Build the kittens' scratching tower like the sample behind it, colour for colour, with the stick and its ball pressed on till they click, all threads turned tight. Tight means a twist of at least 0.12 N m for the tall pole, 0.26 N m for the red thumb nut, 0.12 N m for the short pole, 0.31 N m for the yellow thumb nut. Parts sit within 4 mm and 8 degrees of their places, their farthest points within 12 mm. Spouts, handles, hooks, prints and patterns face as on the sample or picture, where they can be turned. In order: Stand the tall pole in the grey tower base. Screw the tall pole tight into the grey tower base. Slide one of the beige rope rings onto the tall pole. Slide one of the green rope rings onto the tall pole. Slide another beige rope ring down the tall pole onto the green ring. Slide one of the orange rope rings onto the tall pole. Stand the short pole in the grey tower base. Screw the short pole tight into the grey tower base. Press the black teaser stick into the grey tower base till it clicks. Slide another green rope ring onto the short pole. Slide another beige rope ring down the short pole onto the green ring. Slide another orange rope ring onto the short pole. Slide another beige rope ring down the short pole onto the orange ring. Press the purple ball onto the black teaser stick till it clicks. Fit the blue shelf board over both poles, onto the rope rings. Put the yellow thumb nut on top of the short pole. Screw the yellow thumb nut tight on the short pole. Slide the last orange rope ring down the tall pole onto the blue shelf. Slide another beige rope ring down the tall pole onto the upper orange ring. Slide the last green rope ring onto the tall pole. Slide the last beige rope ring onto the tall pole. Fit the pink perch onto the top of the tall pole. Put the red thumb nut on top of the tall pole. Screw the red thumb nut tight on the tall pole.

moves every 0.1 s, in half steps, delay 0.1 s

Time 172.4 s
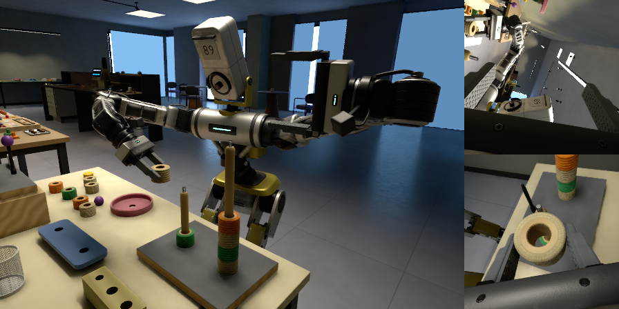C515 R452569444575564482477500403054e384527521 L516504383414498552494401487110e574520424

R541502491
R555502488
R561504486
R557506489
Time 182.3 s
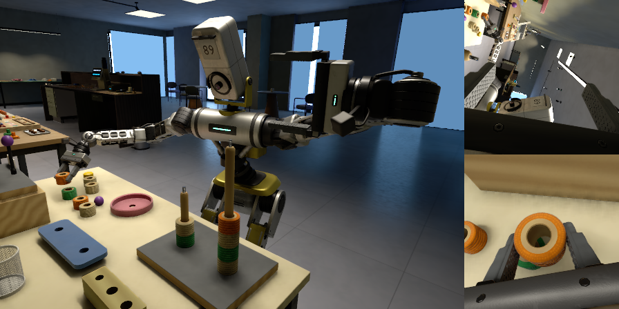C515 R325609531475565428405499532054e406572598 L516504383414498552494401487110e574520424

R591472434500468500500e511500509
R590474436498468499500e504496505
R592472437498470499500e501496503
R592472437500470500500e497494501
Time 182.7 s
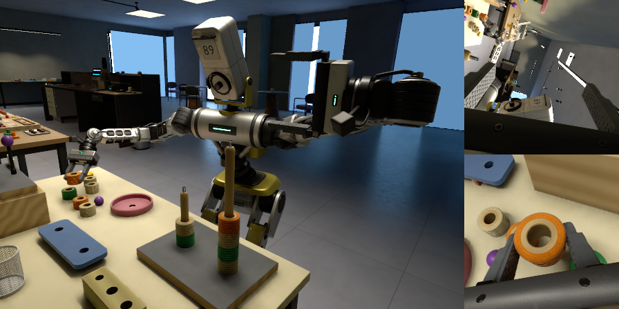C515 R345603518492564424401499510054e409572601 L516504383414498552494401487110e574520424

R592472437500470500500e490492496
R592472437499470497500e484488492
R591472439499470497500e479486489
R591470439500470500500e473484483
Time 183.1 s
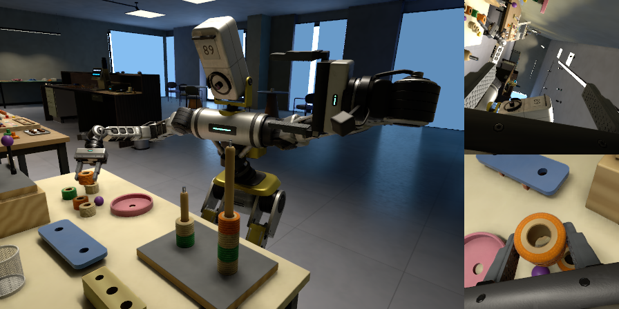C515 R368596502511565424401500486054e406569599 L516504383414498552494401487110e574520424

R591470439500470500500
R591472439500470500500e459452479
R591472442500470500500e453436473
R591472442500470500500e451434465
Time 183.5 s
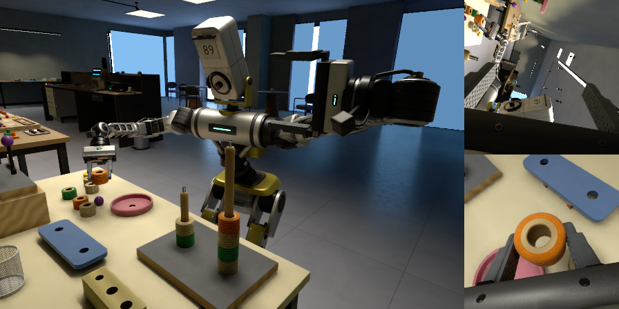C515 R385591491525565428406500466054e400564596 L516504383414498552494401487110e574520424

R591472439498470499500e449442449
R591472439498470499500
R591472442500470500500
R590470443500470500500
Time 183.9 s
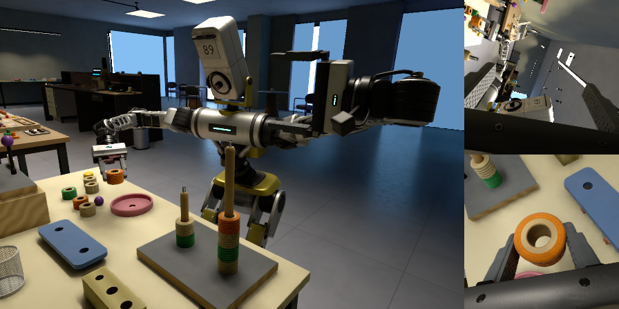C515 R407584476543565437417500444054e386547581 L516504383414498552494401487110e574520424

R588470442498472499500
R588472442498472499500
R588472442500470500500
R587470441500470500500
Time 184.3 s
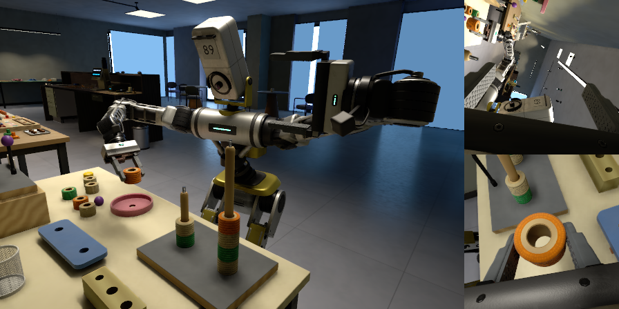C515 R427578464555565448432500427054e380534560 L516504383414498552494401487110e574520424

R587470441498472499500e498454390
R585472445498472499500e508462389
R572476453500476500500e512472406
R560480462500480500500e514482426
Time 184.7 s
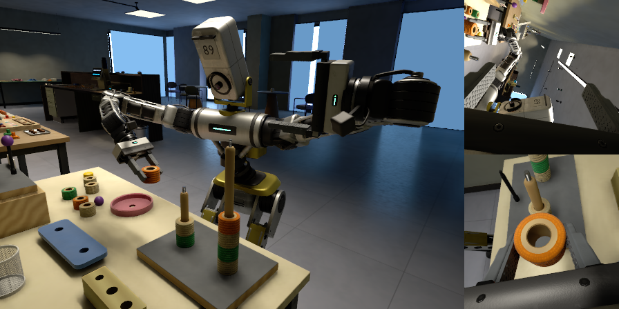C515 R443573453564565459447500415054e380527541 L516504383414498552494401487110e574520424

R539486475498486499500
R524492484498492499500
R510496495
R504498498500500500500
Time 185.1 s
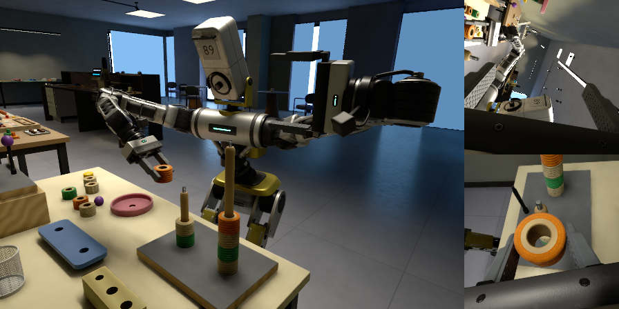C515 R453570447569565467457500410054e382525529 L516504383414498552494401487110e574520424

hold
hold
hold
R508500495
R521498489
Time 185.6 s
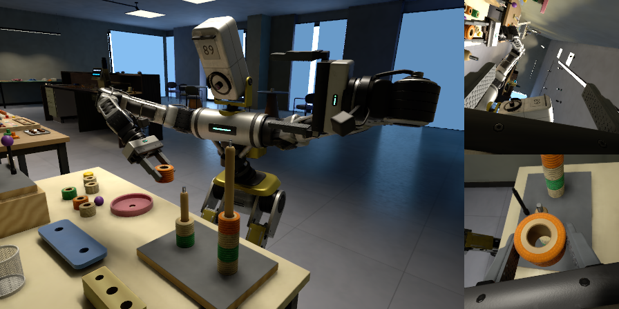C515 R453570447569565467457500410054e383525529 L516504383414498552494401487110e574520424

R539496480
R552496474
R555500473
R550504477499500497500
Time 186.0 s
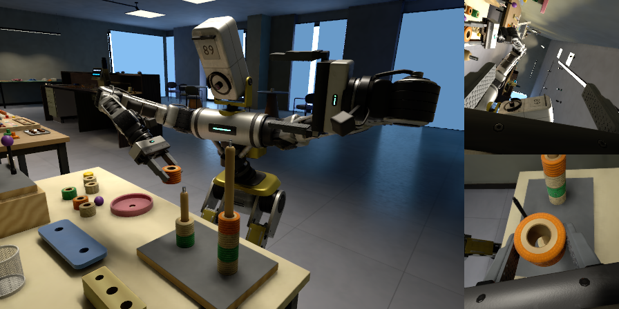C515 R461569443569565467457500410054e385523522 L516504383414498552494401487110e574520424

R533516485
R514530492e507504481
R504542498
R502552501
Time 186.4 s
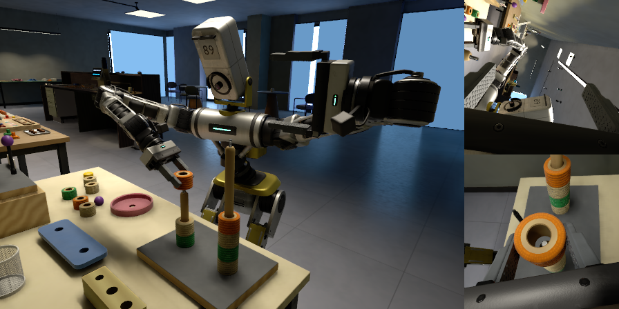C515 R468573439569564467457500410054e389522514 L516504383414498552494401487110e574520424

R500570500
R500584500
R500582500
R500568500
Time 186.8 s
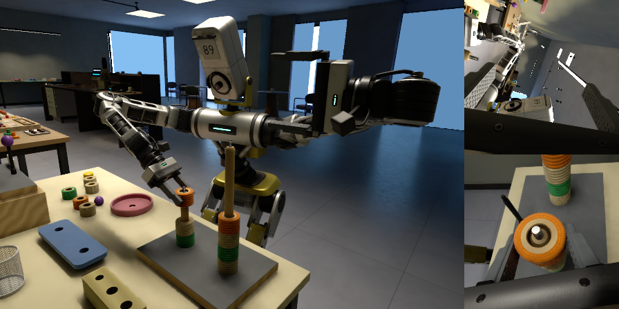C515 R469587439569564467457500410054e388529511 L516504383414498552494401487110e574520424

R497546501
R499526502
R500510500
R500504500
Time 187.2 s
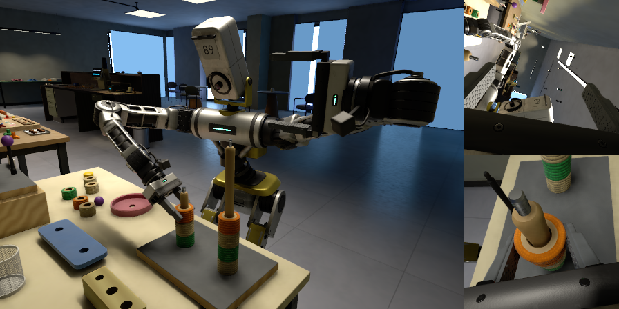C515 R468598439569564467457500410054e388535509 L516504383414498552494401487110e574520424

hold
hold
R500502500500500500518
hold
hold
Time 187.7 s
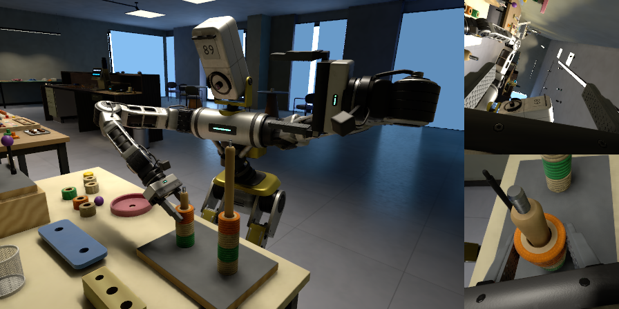C515 R468599439569564467457500410063e388536509 L516504383414498552494401487110e574520424

hold
R495496504
R484490506
R466482516
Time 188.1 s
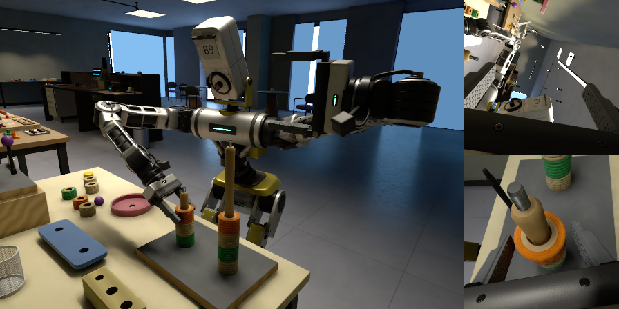C515 R468598440569564467457500410072e388536509 L516504383414498552494401487110e574520424

R447476531500502500500
R434478544500506500500e470490578
R427486556500508500500e471492591
R425498566502512501500
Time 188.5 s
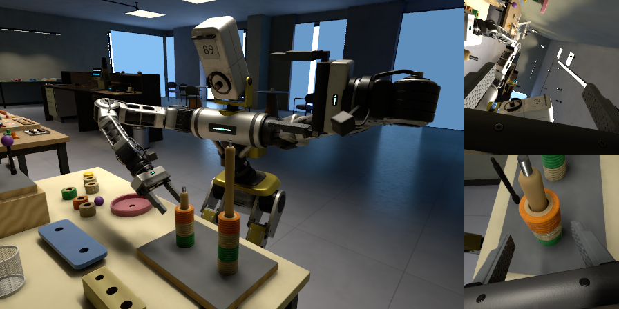C515 R456594447568564465454500411072e382535521 L516504383415498552494401487110e574520424

R425506573502516501500
R425512578500518500500
R425512581500518500500
R425512581500518500500
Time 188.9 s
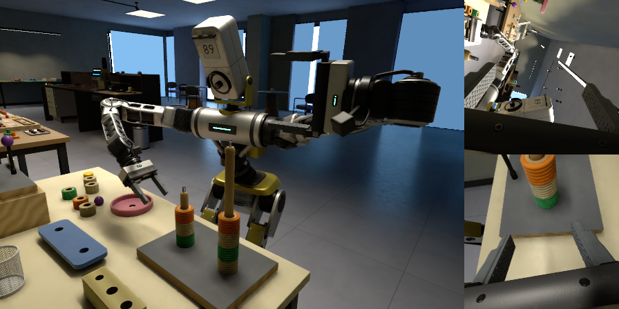C515 R439595463563564457444500417072e378536547 L516504383414498552494401487110e574520424

R424514580502520501500
R424514580502520501500
R424512580500518500500
R423514581500518500500
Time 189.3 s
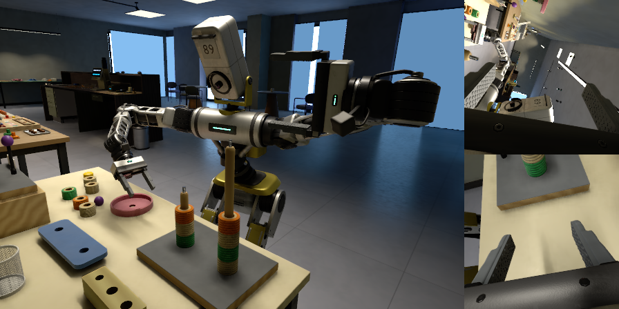C515 R423598481556564448432500427072e384545576 L516504383415498552494401487110e574520424

R421514580502518501500
R421514580502518501500e572540581
R421514580503518499500
R421512580502520501500
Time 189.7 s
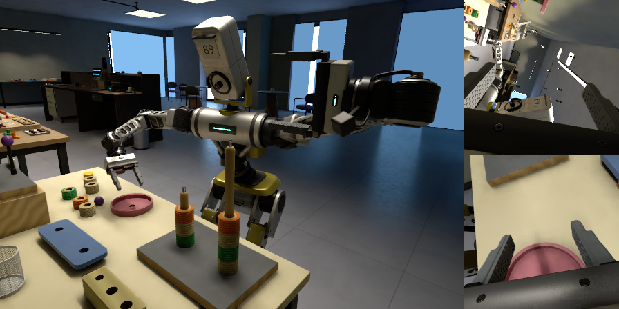C515 R407600498549564440423500437072e399554597 L516504383414498552494401487110e574520424

R421512580502520501500
R423514581500518500506e547516530
R420514582500518500500e540516523
R421512580500518500500e532510518
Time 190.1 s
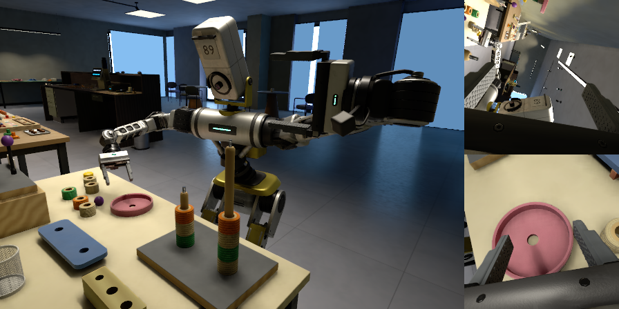C515 R388603517539564433414500450078e414559608 L516504383414498552494401487110e574520424

R423512581502520501500e523506512
R423512581502520501500e515506507
R423512581501518498500e508506503
R421512580500518500500
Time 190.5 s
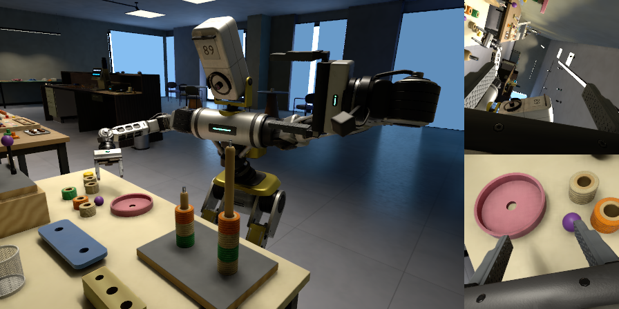C515 R371606535529564429407500462078e417561610 L516504383414498552494401487110e574520424

R421514580502520501500
R422512579502520501500
R424512580500518500500e476504485
R423512581500518500500e466506479
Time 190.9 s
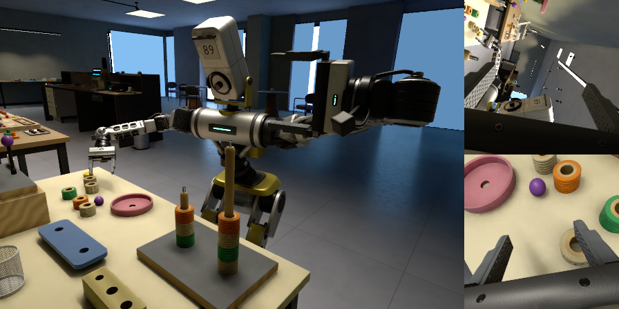C515 R357608550520564426403500474078e415560609 L516504383414498552494401487110e574520424

R424512580502518501500e462502474
R429512571502518501500
R438512560502516501500
R454508547502512501500
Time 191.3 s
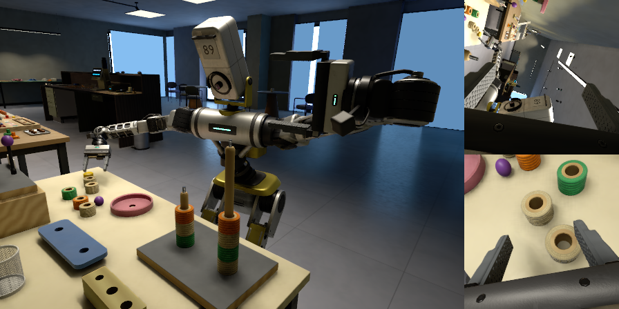C515 R341611567510564424401500487078e407561604 L516504383414498552494401487110e574520424

R470504528
R483502515500504500500
hold
hold
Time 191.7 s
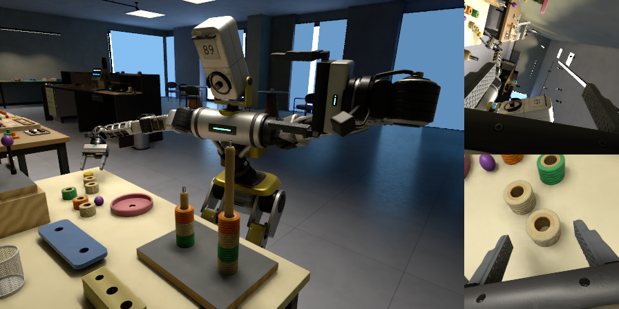C515 R336611573506564423400500492078e401561598 L516504383414498552494401487110e574520424

hold
hold
hold
R500510493
R501522484
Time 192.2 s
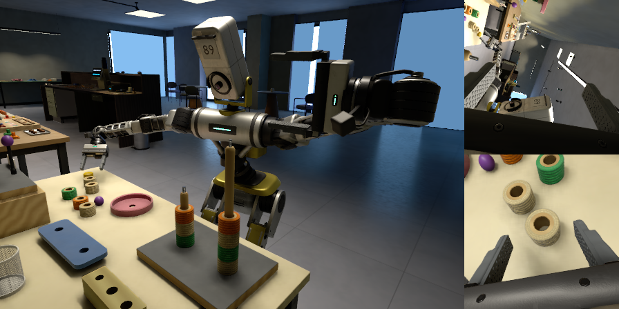C515 R335612573506564424400500492078e401561598 L516504383414498552494401487110e574520424

R502536475
R505546470
R505544470
R503536473502500501500
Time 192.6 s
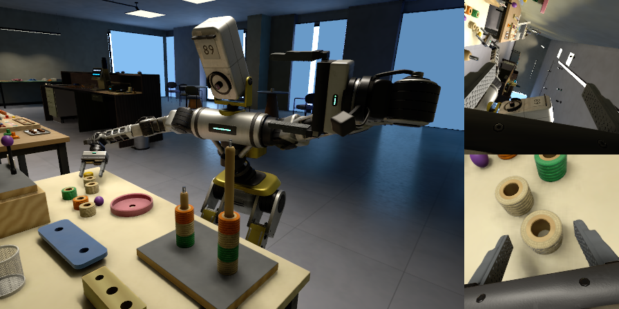C515 R336620567506564424400500492078e401564597 L516504383414498552494401487110e574520424

R501528479
R501520487
R500510493
hold
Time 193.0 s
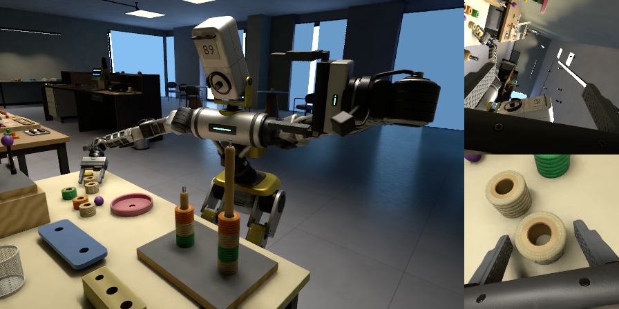C515 R337625563506565424400500492078e401566596 L516504383414498552494401487110e574520424

hold
R499500502500500500460
R500500500500500500460
R500500500500500500460
hold
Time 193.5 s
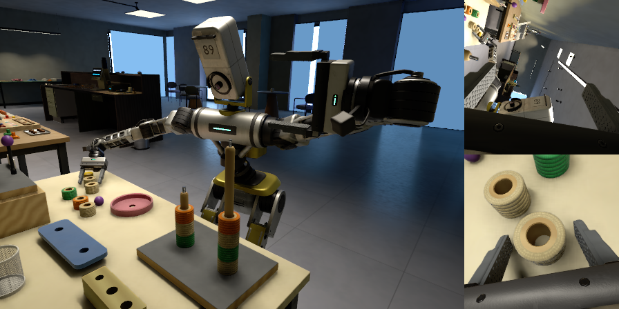C515 R336625563506565424400500492078e401566596 L516504383414498552494401487110e574520424

hold
R500500500500500500460
R500500500500500500490
R500500500500500500490
R500500500500500500490
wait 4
R501486498
